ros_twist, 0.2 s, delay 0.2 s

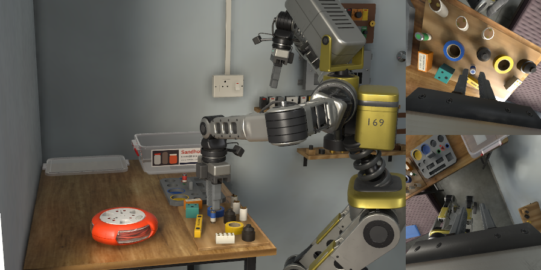R 269 -181 323, 16 5 -99, 26 -96 -1, 30. L 334 326 65, 0 0 -100, -64 77 0, 24. Base. Camera -58 1747 594, 28 -93 -23, -96 -29 1

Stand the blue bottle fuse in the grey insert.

right_twist: {linear: {x: 0.000, y: 0.000, z: 0.000}, angular: {x: 0.00, y: 0.00, z: 0.00}}
right_gripper: {position: 0.030}
left_twist: {linear: {x: 0.001, y: -0.003, z: -0.068}, angular: {x: 0.00, y: 0.00, z: 0.00}}
left_gripper: {position: 0.024}
cmd_vel: {linear: {x: 0.000, y: 0.000}, angular: {z: 0.00}}
